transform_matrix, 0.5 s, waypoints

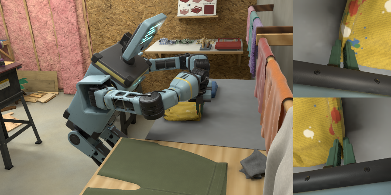R 556 -78 880, -2 15 -99, 99 12 0, 7. L 545 43 879, 2 -16 -99, -99 -12 0, 8. Base. Camera 755 -1400 1512, -32 87 -38, 95 32 -7
right matrix: -0.117 0.993 -0.016 0.556 0.981 0.118 0.153 -0.078 0.154 0.002 -0.988 0.880; gripper: 0.007
left matrix: 0.115 -0.993 0.023 0.545 -0.981 -0.117 -0.156 0.043 0.158 -0.004 -0.987 0.879; gripper: 0.008
base: 0.000 0.000 0.000

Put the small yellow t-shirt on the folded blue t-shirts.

right matrix: -0.070 0.998 -0.004 0.507 0.987 0.070 0.147 -0.074 0.147 0.006 -0.989 1.074
left matrix: 0.069 -0.998 0.010 0.503 -0.985 -0.070 -0.159 0.046 0.159 0.001 -0.987 1.074
